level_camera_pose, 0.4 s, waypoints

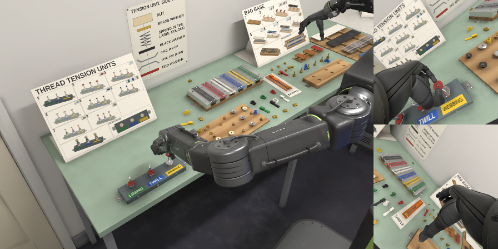R 492 642 1287, 0 100 0, -72 0 69, 81, tips 13 -10 103, 18 89 104, 3 90 105, -11 90 102, -24 88 86. L -104 855 828, 11 99 8, 64 -1 -77, 8, tips 15 -23 91, 15 -52 92, 5 -37 56, -9 -35 50, -18 -34 45. Base. Camera 933, -3 65 76, 100 4 0
R623660572500600500428500569081t500500500i500500500m500500500r500500500l500500500 L474714457511599508564499423008t500500500i500500500m500500500r500500500l500500500 B500500500

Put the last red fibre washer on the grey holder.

L474717457511599508564499423000t500498498i501503498
